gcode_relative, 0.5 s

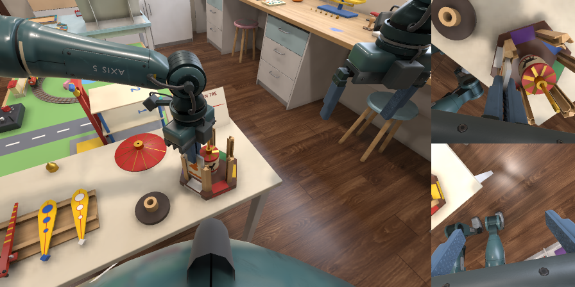R 419 -278 1013, 0 1 -100, 0 -100 -1, 110. L 424 45 882, 0 1 -100, 82 -57 -1, 4. Base. Camera 109 -1 1260, 68 -1 -73, -2 -100 0

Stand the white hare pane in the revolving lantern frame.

T2 G91 G1 X-0.2 Y0.0 Z-31.2 A0.0 B0.0 C0.0 S0.4
